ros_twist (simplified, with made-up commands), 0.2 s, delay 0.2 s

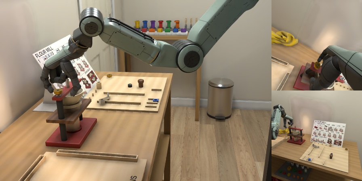R 404 628 209, 0 0 -100, 87 50 0, 43, tips 19 14 143, 19 100 143, 8 53 88, -13 49 78. Base. Camera -524 1048 582, 73 -58 -36, -63 -77 -3

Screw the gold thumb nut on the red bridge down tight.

twist: {linear: {x: 0.003, y: -0.010, z: 0.005}, angular: {x: -0.01, y: -0.01, z: 0.56}}
gripper: {position: 0.050}
thumb: {thumb_x: 0.000, thumb_y: 0.000, thumb_z: 0.000}
index: {index_x: -0.001, index_y: 0.009, index_z: 0.001}
middle: {middle_x: 0.000, middle_y: 0.000, middle_z: 0.000}
ring: {ring_x: 0.000, ring_y: 0.000, ring_z: 0.000}
cmd_vel: {linear: {x: 0.000, y: 0.000}, angular: {z: 0.00}}
